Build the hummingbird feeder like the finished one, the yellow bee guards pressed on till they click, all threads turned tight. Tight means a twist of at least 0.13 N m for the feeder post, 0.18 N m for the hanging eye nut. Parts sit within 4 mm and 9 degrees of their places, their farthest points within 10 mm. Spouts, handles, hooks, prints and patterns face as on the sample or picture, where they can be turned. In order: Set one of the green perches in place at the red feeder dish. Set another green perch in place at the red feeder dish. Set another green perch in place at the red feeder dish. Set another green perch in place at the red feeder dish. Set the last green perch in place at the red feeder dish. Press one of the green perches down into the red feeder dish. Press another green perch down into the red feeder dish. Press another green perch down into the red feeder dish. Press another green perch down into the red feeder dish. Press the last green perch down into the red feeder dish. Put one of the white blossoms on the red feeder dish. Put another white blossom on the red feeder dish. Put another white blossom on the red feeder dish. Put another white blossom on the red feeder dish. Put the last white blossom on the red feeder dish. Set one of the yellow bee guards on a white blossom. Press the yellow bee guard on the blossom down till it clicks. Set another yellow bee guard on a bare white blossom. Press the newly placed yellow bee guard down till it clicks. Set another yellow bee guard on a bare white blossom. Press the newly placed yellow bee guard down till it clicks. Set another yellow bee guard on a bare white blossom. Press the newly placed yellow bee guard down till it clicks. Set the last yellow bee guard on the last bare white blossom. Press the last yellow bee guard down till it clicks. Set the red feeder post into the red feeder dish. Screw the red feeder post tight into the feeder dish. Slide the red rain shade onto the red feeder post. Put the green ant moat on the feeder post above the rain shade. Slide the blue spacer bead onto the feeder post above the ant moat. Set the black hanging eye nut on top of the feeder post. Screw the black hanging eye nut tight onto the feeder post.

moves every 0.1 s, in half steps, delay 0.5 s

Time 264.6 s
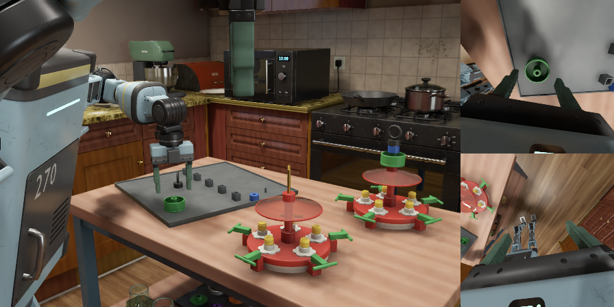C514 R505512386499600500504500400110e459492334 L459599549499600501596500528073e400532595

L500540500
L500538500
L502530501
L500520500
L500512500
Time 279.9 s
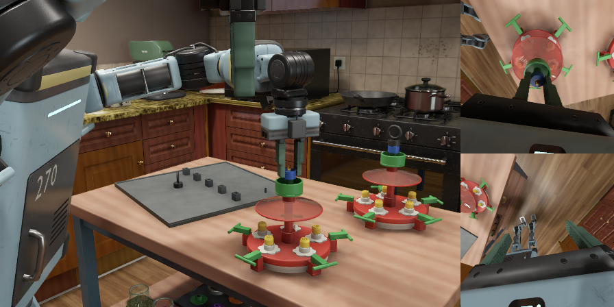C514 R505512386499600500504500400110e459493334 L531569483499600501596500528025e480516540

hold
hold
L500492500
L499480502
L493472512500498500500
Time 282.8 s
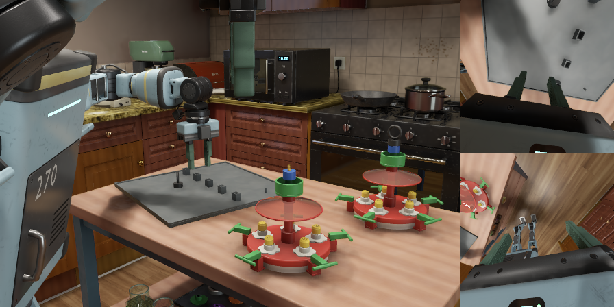C514 R505512386499600500504500400110e459493334 L475588568499600500582501557042e406531595

L467518551
L483506529500496500500
L493504512
hold
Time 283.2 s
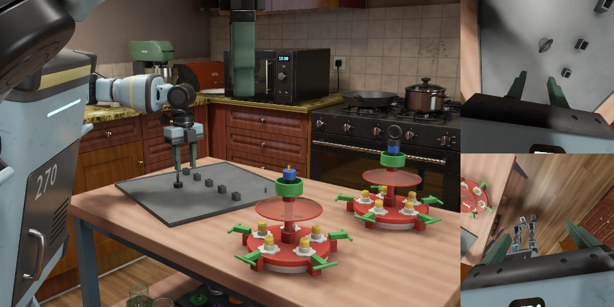C514 R505512386500600500504500400110e459492334 L462594586499600500578501563042e388534594

hold
hold
L501520498
L501540498
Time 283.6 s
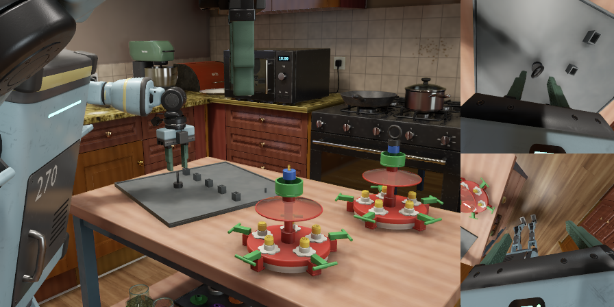C514 R505512386500600500504500400110e460493334 L456598596499600500575501566042e380535592

L500552500
L500550500
L500540500
L500526500
L500516500
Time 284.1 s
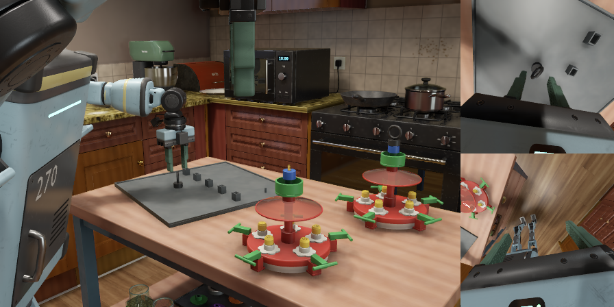C514 R505512386500600500504500400110e460493334 L456599595499600500575501566042e381535592

L500508500
L502504501
hold
L500500500
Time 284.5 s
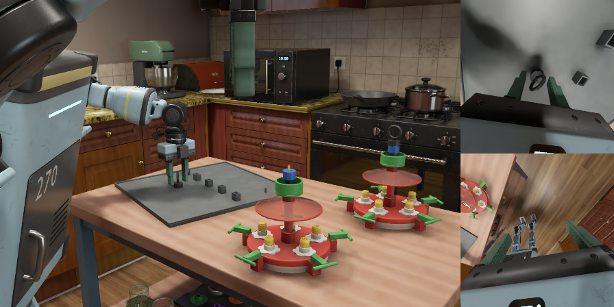C514 R505512386499600500504500400110e460493334 L456609595499600500575501566042e383534593

L498500499500500500460
L500500500500500500460
L500500500500500500460
hold
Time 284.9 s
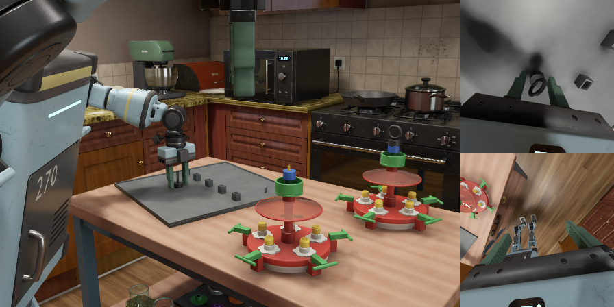C514 R505512386499600500504500400110e460493334 L456612596499600500575501566042e383534593

hold
hold
L501486498e496510498
L505470493500502500500e492506499
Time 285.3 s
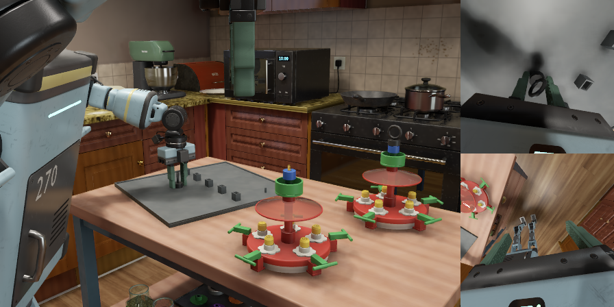C514 R505512386499600500504500400110e460493334 L456612596499600500575501566029e383534593

L515458476500504500500e502502501
L527452457500508500500
L542456433500512500500
L556458418500514500500
L558462412499514502500
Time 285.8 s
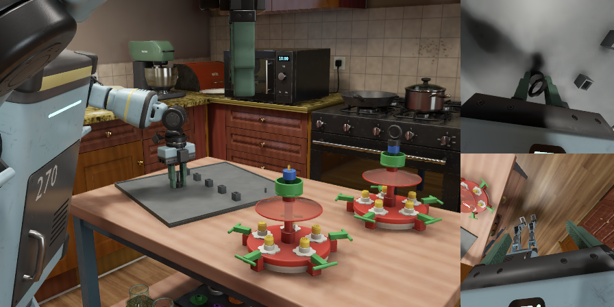C514 R505512386499600500504500400110e460493334 L456611595499600500575501566028e383535593

L557464411499514502500
L557464411500514500500
L557464411500516500500
L557464411498516499500
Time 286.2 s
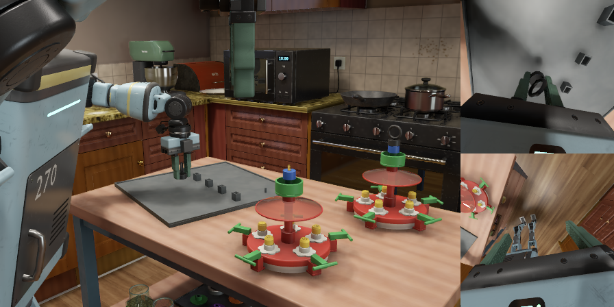C514 R505512386499600500504500400110e460493334 L462601587499600500579500562028e387534593

L557464411498514499500
L556462413498514499500e595472478
L558462414500516500500
L558462414500516500500
